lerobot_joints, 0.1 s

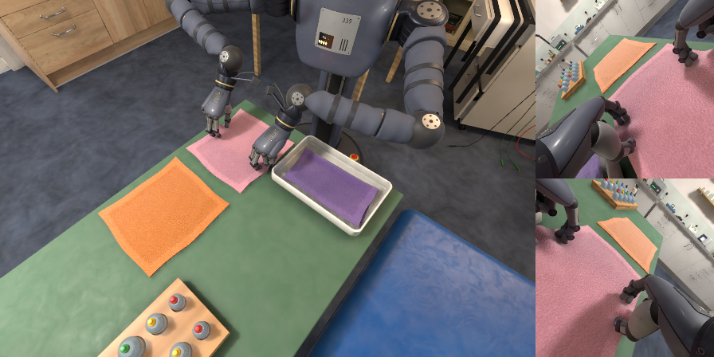R joints 83 66 -99 133 39 -73 83, 459 -236 16, 2 0 -100, 100 -9 2, 34, tips 15 25 123, 23 74 125, 6 74 124, -10 40 61, -21 39 55. L joints 73 20 -85 107 40 -76 65, 511 -45 16, 2 -1 -100, -92 39 -2, 33, tips 16 -26 123, 24 -74 125, 6 -73 124, -10 -40 61, -21 -39 55. Torso joints 544. Base. Camera 959 199 679, -49 -26 -83, -46 89 0
{"right_j1.pos": 83.3, "right_j2.pos": 65.8, "right_j3.pos": -99.1, "right_j4.pos": 133.3, "right_j5.pos": 39.2, "right_j6.pos": -73.0, "right_j7.pos": 82.9, "right_grip.pos": 35, "right_thumb_x.pos": 15.2, "right_thumb_y.pos": 25.3, "right_thumb_z.pos": 123.2, "right_index_x.pos": 23.1, "right_index_y.pos": 74.2, "right_index_z.pos": 125.2, "right_middle_x.pos": 6.4, "right_middle_y.pos": 73.8, "right_middle_z.pos": 124.4, "right_ring_x.pos": -9.9, "right_ring_y.pos": 40.2, "right_ring_z.pos": 61.2, "right_little_x.pos": -20.7, "right_little_y.pos": 39.2, "right_little_z.pos": 55.2, "left_j1.pos": 73.2, "left_j2.pos": 20.0, "left_j3.pos": -84.9, "left_j4.pos": 106.6, "left_j5.pos": 40.5, "left_j6.pos": -76.2, "left_j7.pos": 65.4, "left_grip.pos": 34, "left_thumb_x.pos": 15.6, "left_thumb_y.pos": -25.9, "left_thumb_z.pos": 123.4, "left_index_x.pos": 23.5, "left_index_y.pos": -74.2, "left_index_z.pos": 125.0, "left_middle_x.pos": 6.4, "left_middle_y.pos": -73.1, "left_middle_z.pos": 124.4, "left_ring_x.pos": -9.8, "left_ring_y.pos": -39.8, "left_ring_z.pos": 61.4, "left_little_x.pos": -21.1, "left_little_y.pos": -39.3, "left_little_z.pos": 55.3, "t1.pos": 543.7, "forward.pos": 0.0, "left.pos": 0.0, "turn_left.pos": 0.0}

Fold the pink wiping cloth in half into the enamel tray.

{"right_j1.pos": 83.1, "right_j2.pos": 65.7, "right_j3.pos": -99.3, "right_j4.pos": 133.1, "right_j5.pos": 39.1, "right_j6.pos": -73.0, "right_j7.pos": 82.9, "right_grip.pos": 46, "right_thumb_x.pos": 15.2, "right_thumb_y.pos": 16.7, "right_thumb_z.pos": 124.2, "right_index_x.pos": 23.6, "right_index_y.pos": 76.3, "right_index_z.pos": 125.3, "right_middle_x.pos": 6.4, "right_middle_y.pos": 76.2, "right_middle_z.pos": 125.0, "right_ring_x.pos": -9.8, "right_ring_y.pos": 39.2, "right_ring_z.pos": 64.3, "right_little_x.pos": -20.9, "right_little_y.pos": 39.4, "right_little_z.pos": 58.3, "left_j1.pos": 73.1, "left_j2.pos": 20.0, "left_j3.pos": -84.9, "left_j4.pos": 106.5, "left_j5.pos": 40.5, "left_j6.pos": -76.1, "left_j7.pos": 65.3, "left_grip.pos": 47, "left_thumb_x.pos": 14.6, "left_thumb_y.pos": -16.3, "left_thumb_z.pos": 124.4, "left_index_x.pos": 23.6, "left_index_y.pos": -76.3, "left_index_z.pos": 125.0, "left_middle_x.pos": 6.4, "left_middle_y.pos": -76.9, "left_middle_z.pos": 125.5, "left_ring_x.pos": -9.9, "left_ring_y.pos": -39.9, "left_ring_z.pos": 63.5, "left_little_x.pos": -21.0, "left_little_y.pos": -38.8, "left_little_z.pos": 57.9, "t1.pos": 543.5, "forward.pos": 0.0, "left.pos": 0.0, "turn_left.pos": 0.0}
